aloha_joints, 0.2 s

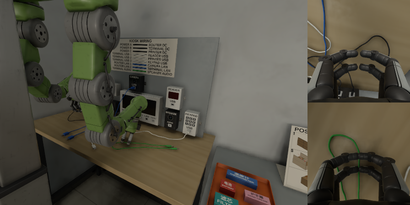R joints -10 -6 8 99 146 135 113, 371 -76 854, -14 25 -96, 86 50 0, 0, tips 19 -5 130, 18 5 131, -18 7 131, -18 -7 131. L joints 31 -18 55 66 136 127 24, 422 398 923, 4 1 -100, -17 99 0, 3, tips 19 10 131, 18 -9 130, -18 -10 130, -18 9 131. Torso joints 820. Base. Camera -247 -581 1336, 85 46 -28, 49 -87 6
[0.541, -0.310, 0.968, 1.160, 2.370, 2.219, 0.419, 0.03, 0.019, 0.010, 0.131, 0.018, -0.009, 0.130, -0.018, -0.010, 0.130, -0.018, 0.009, 0.131, -0.180, -0.099, 0.136, 1.729, 2.546, 2.358, 1.980, 0.00, 0.019, -0.005, 0.130, 0.018, 0.005, 0.131, -0.018, 0.007, 0.131, -0.018, -0.007, 0.131, 0.820, 0.000, 0.000, 0.000]

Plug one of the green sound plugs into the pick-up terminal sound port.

[0.541, -0.309, 0.968, 1.159, 2.370, 2.220, 0.418, 0.03, 0.019, 0.010, 0.131, 0.018, -0.009, 0.131, -0.018, -0.009, 0.131, -0.018, 0.010, 0.131, -0.179, -0.100, 0.133, 1.729, 2.556, 2.350, 1.983, 0.11, 0.019, -0.016, 0.131, 0.018, 0.016, 0.131, -0.018, 0.017, 0.131, -0.018, -0.017, 0.131, 0.819, 0.000, 0.000, 0.000]
